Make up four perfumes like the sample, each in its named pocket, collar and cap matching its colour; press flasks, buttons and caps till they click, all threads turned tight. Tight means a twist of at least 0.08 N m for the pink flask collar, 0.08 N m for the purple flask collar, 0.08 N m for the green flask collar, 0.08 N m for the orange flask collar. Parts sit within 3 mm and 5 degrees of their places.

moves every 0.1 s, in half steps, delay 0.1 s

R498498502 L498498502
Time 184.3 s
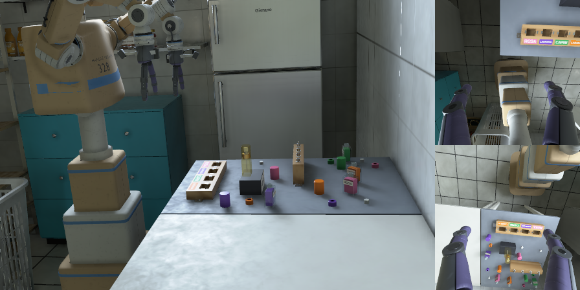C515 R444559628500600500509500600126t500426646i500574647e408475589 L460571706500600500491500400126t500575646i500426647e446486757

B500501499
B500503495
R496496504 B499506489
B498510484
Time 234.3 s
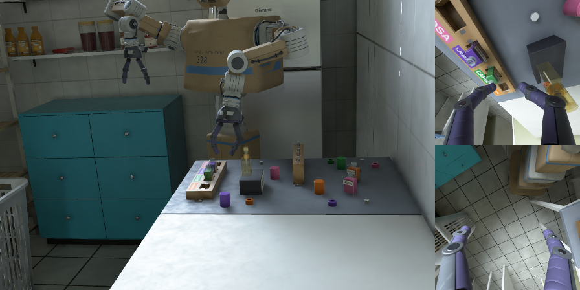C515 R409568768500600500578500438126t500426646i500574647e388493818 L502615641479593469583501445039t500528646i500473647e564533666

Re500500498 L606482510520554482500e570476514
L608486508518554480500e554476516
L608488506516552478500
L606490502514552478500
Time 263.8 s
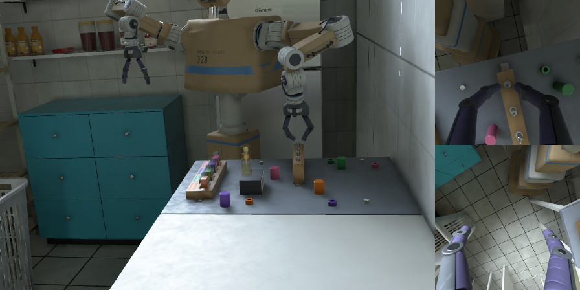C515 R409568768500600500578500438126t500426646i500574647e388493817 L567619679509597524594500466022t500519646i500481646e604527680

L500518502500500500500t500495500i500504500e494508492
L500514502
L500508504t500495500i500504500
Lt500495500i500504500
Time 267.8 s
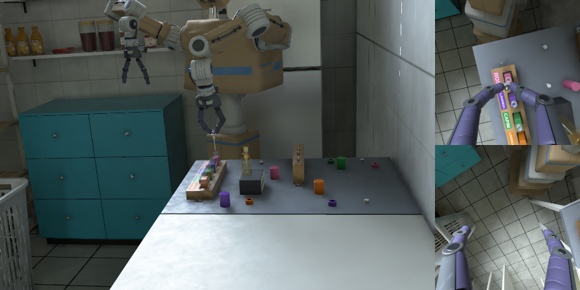C515 R408568768500600500578500438126t500426646i500574647e389493818 L490605674509597524594500466008t500512646i500487647e532512674

L508506502500500506500
L508506502500500506500
L506502502
hold
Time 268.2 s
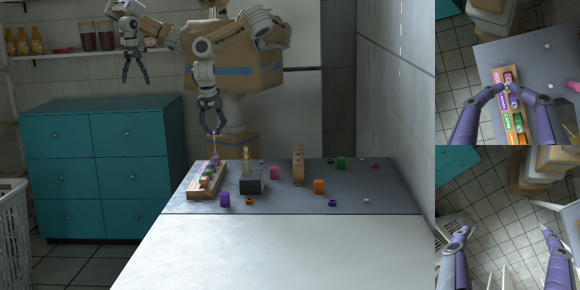C515 R408568768500600500578500438126t500426646i500574647e389493818 L491606674506597524594503466008t500512646i500487646e534513673

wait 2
L504498502
L504504502
L504516502
L504528502500500498500
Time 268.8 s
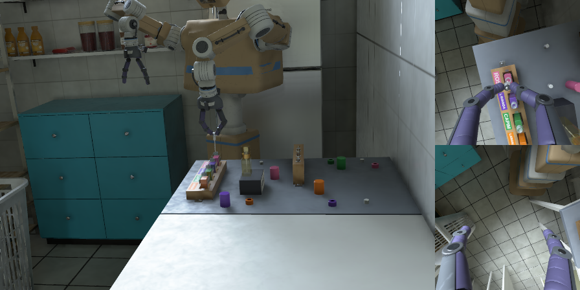C515 R408568768500600500578500438126t500426646i500574647e389493818 L491607674506597524594503466008t500512646i500487646e534513673

L502536500
L502536500
L502532502
L502528502e494530496
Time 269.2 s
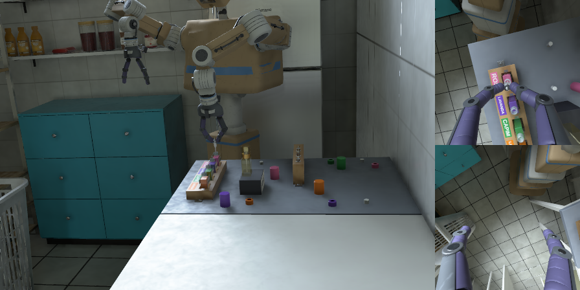C515 R408568768500600500578500438126t500426646i500574647e389493818 L491614673507597525594502466008t500512646i500487646e532518673

L502520502
L502518502
L502516502
L502512502
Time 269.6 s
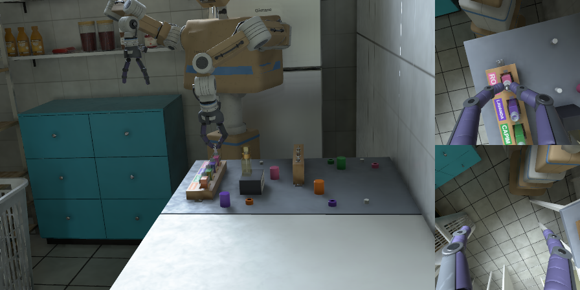C515 R408568768500600500578500438126t500426646i500574647e388493818 L491619674507597525594502466008t500512646i500487646e532523672

L504510502
L504506502
L502502500
L502500502
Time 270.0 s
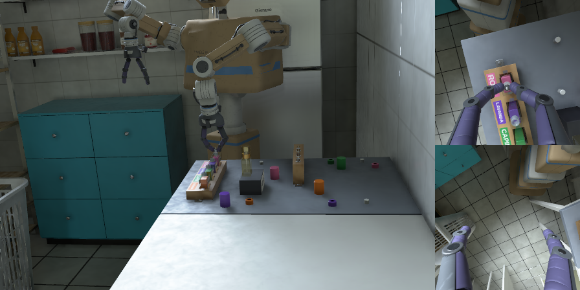C515 R408568768500600500578500438126t500426646i500574647e388493818 L491622674507597525594502466008t500512646i500487646e531525672

L502500502
Li500505498
Li500506498
Lt500496498i500507497
Lt500498499i500504499
Lt500499500i500501500
Lt500502500i500498500
Lt500504500i500496500
Lt500507500i500494500
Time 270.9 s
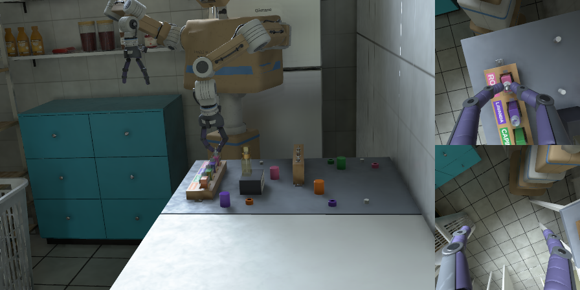C515 R408568768500600500578500438126t500426646i500574647e388493817 L491622674507597525594502466010t500513646i500486646e531525672

L502496502t500506500
Li500497500
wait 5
L504498502
L506498500
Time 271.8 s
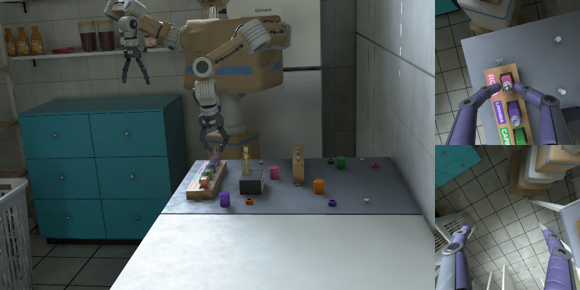C515 R408568768500600500578500438126t500426646i500574647e388493818 L491622674507597525594502466022t500520646i500481646e531525672

hold
hold
hold
L504474502498500500500
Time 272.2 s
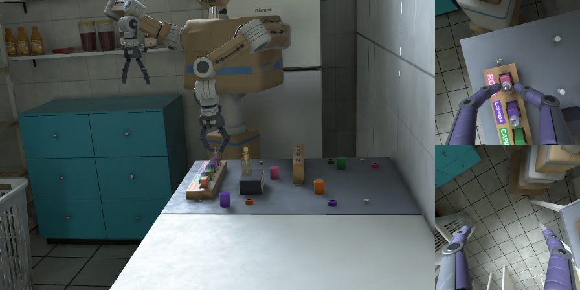C515 R408568768500600500578500438126t500426646i500574647e388493818 L491622673507597525594502466022t500520646i500481646e532525672

L512454502
L544454498494500502500
L580464494492500504500
L602476492490500504500
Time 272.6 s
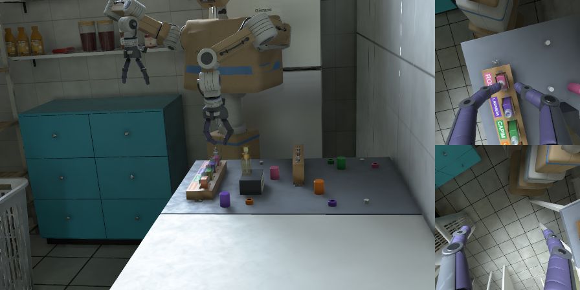C515 R408568768500600500578499438126t500426646i500574647e388493817 L497615673506598521594502466022t500520646i500481646e537520670

L608484490492500502500e598478490
L610488490492500500500e602486496
L608490490492500500500e610506500
L610492490492500502500
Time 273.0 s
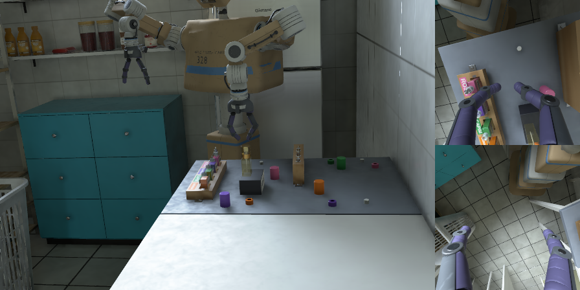C515 R408568768500600500578500438126t500426646i500574647e389493818 L519612670503599514594502466022t500520646i500481646e560515667

L612494490492500502500
L612496488492500500500
L612500490492500500500
L602502492492500500500
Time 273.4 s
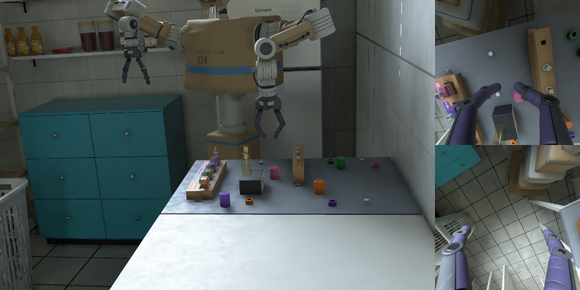C515 R409568768500600500578500438126t500426646i500574647e388493817 L543611667501600509594502466022t500520646i500481646e586519671

L594504492490500500500
L582508494490500500500
L566512496492500500500
L540518498494500500500
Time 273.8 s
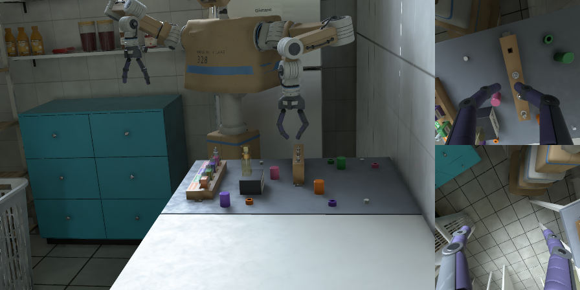C515 R409568768500600500578500438126t500426646i500574647e388493817 L561613665500600503594501466022t500520646i500481646e606526682

L520520498
L506512500
L500502502
hold
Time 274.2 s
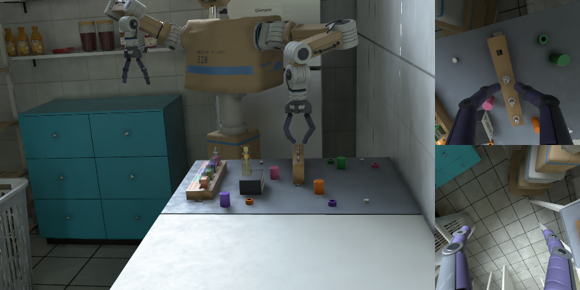C515 R408568768500600500578500438126t500426646i500574647e388493817 L565617664500600501594501466022t500520646i500481646e610530685

hold
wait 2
L498496504
L496496504
hold
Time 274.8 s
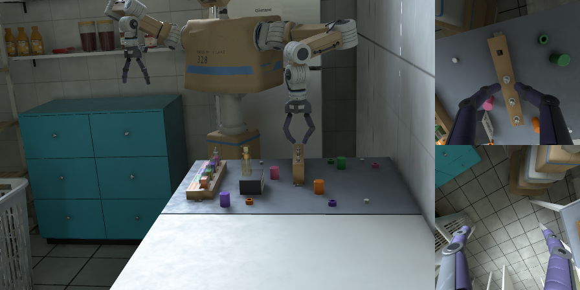C515 R409568768500600500578500438126t500426646i500574647e389493817 L565617665500600501594500466022t500520646i500481646e610530685

hold
hold
L500504502
L500510502498500500500
L500512502
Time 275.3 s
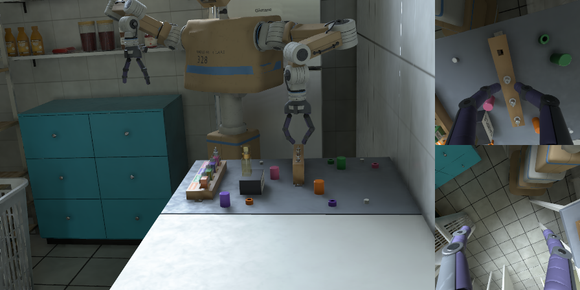C515 R409568768500600500578500438126t500426646i500574647e389493817 L565618664500600501594500466022t500520646i500481646e610529685

L500514504
L500516504
L500516504t500495500i500504500
L500512502
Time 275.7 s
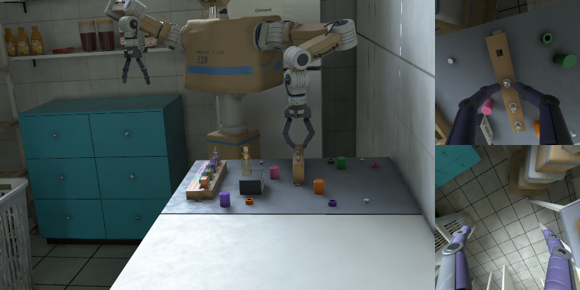C515 R409568768500600500578500438126t500426646i500574647e389493817 L565622665500600500594500466022t500520646i500481646e609530684

L500508502t500495500i500504500e496506494
Lt500495500i500504500e498506496
Lt500495500i500504500
L500498502t500495500i500504500
